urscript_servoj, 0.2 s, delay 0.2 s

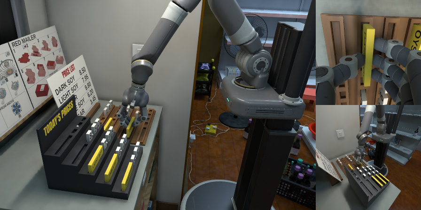R joints -11 33 -2 116 -12 25 16, 582 74 923, 17 -2 -98, 97 -14 17, 9, tips 0 -17 176, 30 15 178, 0 15 178, -30 15 178. Torso joints 822. Base. Camera 478 1088 1541, -1 -89 -46, -100 -1 4
servoj([-0.1991, 0.5746, -0.0350, 2.0230, -0.2041, 0.4376, 0.2860])
rq_move(240)
set_thumb([0.000, -0.017, 0.176])
set_index([0.030, 0.015, 0.178])
set_middle([0.000, 0.015, 0.178])
set_ring([-0.030, 0.015, 0.178])
set_torso([0.822])
set_base([0.000, 0.000, 0.0000])

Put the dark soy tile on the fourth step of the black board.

servoj([-0.3002, 0.5204, -0.0558, 1.9504, -0.2481, 0.5929, 0.3234])
rq_move(255)
set_thumb([0.000, -0.015, 0.175])
set_middle([0.000, 0.013, 0.177])
set_ring([-0.030, 0.013, 0.177])
set_base([0.000, 0.000, 0.0002])
